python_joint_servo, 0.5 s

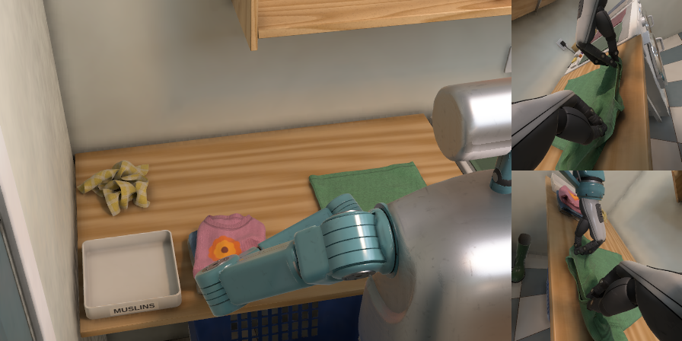R joints 31 36 -56 139 26 -83 32, 329 -70 55, -1 0 -100, 75 66 0, 0, tips 14 41 125, 22 50 126, 5 44 123. L joints 36 42 -63 132 30 -69 29, 349 80 24, 0 0 -100, -69 73 0, 0, tips 14 -46 123, 22 -49 125, 8 -50 126. Torso joints 331. Base. Camera -731 571 1234, 75 -16 -64, -20 -98 1
right.servo_j([0.537, 0.635, -0.971, 2.428, 0.446, -1.451, 0.551])
right.gripper.move(0.000)
right.move_thumb(0.014, 0.041, 0.125)
right.move_index(0.022, 0.050, 0.126)
right.move_middle(0.005, 0.044, 0.123)
left.servo_j([0.637, 0.740, -1.095, 2.302, 0.519, -1.212, 0.499])
left.gripper.move(0.000)
left.move_thumb(0.014, -0.046, 0.123)
left.move_index(0.022, -0.049, 0.125)
left.move_middle(0.008, -0.050, 0.126)
torso.move(0.331)
base.move(0.000, 0.000, 0.000)

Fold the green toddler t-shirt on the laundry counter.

right.servo_j([0.462, 0.670, -1.026, 2.426, 0.378, -1.357, 0.512])
right.move_thumb(0.019, 0.076, 0.106)
right.move_index(0.018, 0.026, 0.113)
right.move_middle(0.005, 0.039, 0.119)
left.servo_j([0.565, 0.805, -1.123, 2.417, 0.461, -1.205, 0.502])
left.move_thumb(0.019, -0.075, 0.108)
left.move_index(0.018, -0.025, 0.112)
left.move_middle(0.005, -0.038, 0.119)
